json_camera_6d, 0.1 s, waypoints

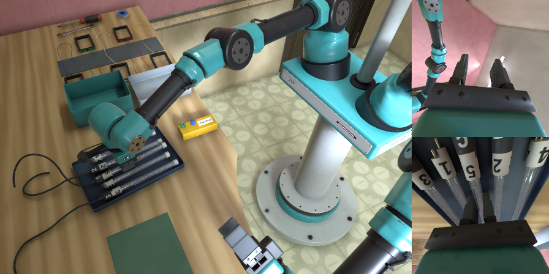R -239 80 965, 3 63 78, -56 -63 53, 13. L 50 179 608, -65 -76 -6, 13 -3 -99, 46. Camera 811, 0 -65 -76
{"right": {"position": [-0.239, 0.080, 0.965], "rotation": [-0.828, 0.453, -0.330, -0.560, -0.634, 0.533], "gripper": 0.013}, "left": {"position": [0.050, 0.179, 0.608], "rotation": [-0.752, 0.650, -0.112, 0.125, -0.027, -0.992], "gripper": 0.046}}

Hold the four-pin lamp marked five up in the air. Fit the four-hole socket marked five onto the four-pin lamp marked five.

{"right": {"position": [-0.238, 0.082, 0.969], "rotation": [-0.827, 0.462, -0.321, -0.561, -0.633, 0.533], "gripper": 0.023}, "left": {"position": [0.050, 0.179, 0.608], "rotation": [-0.758, 0.642, -0.116, 0.127, -0.029, -0.991], "gripper": 0.046}}
